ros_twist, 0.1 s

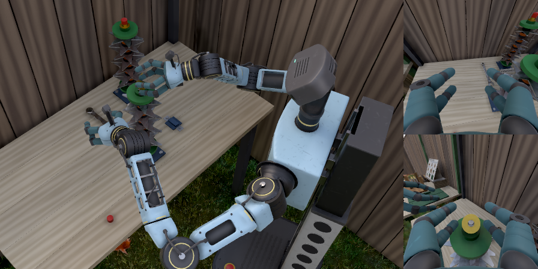R 571 35 396, 83 50 -25, 51 -86 0, 48, tips 19 -32 131, 19 32 131, -19 31 131, -19 -32 131. L 605 218 360, 78 -38 -50, -44 -90 0, 54, tips 19 35 131, 19 -35 131, -19 -35 131, -19 35 131. Base. Camera 20 885 1429, 22 -57 -79, -90 -43 5

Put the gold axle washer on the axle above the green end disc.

right_twist: {linear: {x: 0.000, y: 0.000, z: 0.000}, angular: {x: 0.00, y: 0.00, z: 0.00}}
right_gripper: {position: 0.047}
right_thumb: {thumb_x: 0.000, thumb_y: 0.026, thumb_z: 0.000}
right_index: {index_x: 0.000, index_y: -0.027, index_z: 0.000}
right_middle: {middle_x: 0.000, middle_y: -0.024, middle_z: -0.001}
right_ring: {ring_x: 0.000, ring_y: 0.024, ring_z: -0.001}
left_twist: {linear: {x: 0.000, y: 0.000, z: 0.000}, angular: {x: 0.00, y: 0.00, z: 0.00}}
left_gripper: {position: 0.054}
left_thumb: {thumb_x: 0.000, thumb_y: 0.000, thumb_z: 0.000}
left_index: {index_x: 0.000, index_y: 0.000, index_z: 0.000}
left_middle: {middle_x: 0.000, middle_y: 0.000, middle_z: 0.000}
left_ring: {ring_x: 0.000, ring_y: 0.000, ring_z: 0.000}
cmd_vel: {linear: {x: 0.000, y: 0.000}, angular: {z: 0.00}}
